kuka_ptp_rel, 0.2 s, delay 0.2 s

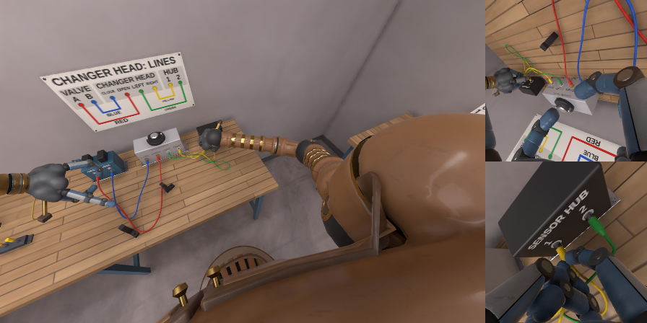R joints 46 54 -95 101 17 -70 -118, 808 -143 60, 66 0 -75, -75 0 -66, 0, tips 0 28 137, 8 2 177, 0 -24 92, -11 7 178. L joints 81 93 -104 113 115 -46 -47, 627 345 242, 26 -56 -79, -33 71 -62, 39, tips 0 29 162, 146 0 158, 0 -29 163, -146 0 157. Torso joints 393. Base. Camera 100 -30 808, 52 -26 -81, -44 -90 0

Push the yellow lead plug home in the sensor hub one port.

R: PTP_REL {A1 0.55, A2 -0.36, A3 -0.53, A4 0.79, A5 -0.54, A6 -0.32, A7 0.26}
L: PTP_REL {A1 0.05, A2 0.02, A3 0.01, A4 0.06, A5 -0.01, A6 0.02, A7 0.01}
L: GRIP(38.9)
